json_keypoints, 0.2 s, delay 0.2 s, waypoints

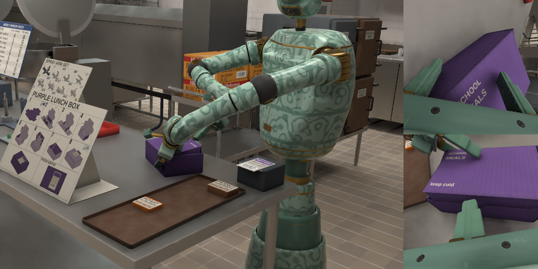R 441 8 1003, 74 32 -59, 39 -92 -1, 0. L 591 62 965, 3 -77 -64, -50 -57 66, 85. Base. Camera 1016 1577 1498, -34 -90 -28, -94 34 4
{"right": {"points": [352.3, -30.0, 1073.6, 437.5, 17.5, 1002.9, 445.3, -1.0, 1002.8]}, "left": {"points": [586.9, 154.7, 1041.5, 565.0, 32.7, 999.6, 617.1, 91.8, 930.7]}, "base": [0.0, 0.0, 0.000]}

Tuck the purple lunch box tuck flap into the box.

{"right": {"points": [353.3, -30.2, 1072.5, 438.5, 17.7, 1002.1, 446.5, -1.1, 1002.0]}, "left": {"points": [590.0, 154.7, 1032.1, 569.4, 33.0, 988.8, 621.6, 92.6, 921.4]}, "base": [-0.1, 0.2, 0.000]}
